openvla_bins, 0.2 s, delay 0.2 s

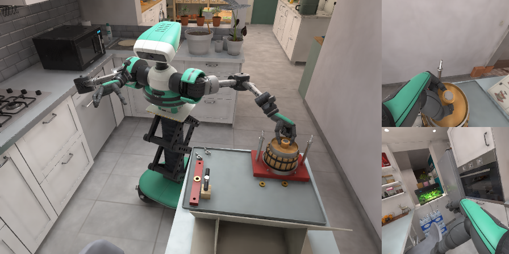R -348 -108 1012, 34 85 -42, -81 4 -58, 96, tips 15 -12 123, 21 106 124, 4 106 125, -13 107 122, -28 104 102. L 423 67 1029, -10 98 -15, -99 -8 11, 18, tips 15 -22 124, 15 -67 125, 7 -45 63, -10 -43 56, -22 -42 51. Base. Camera 826, 0 -81 -59

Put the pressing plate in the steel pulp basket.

128 128 128 128 128 128 255 128 128 128 128 128 128 128 128 128 128 128 128 128 128 128 128 130 129 128 128 128 7 128 128 128 128 128 128 128 128 128 128 128 128 128 128 128 128 128 128
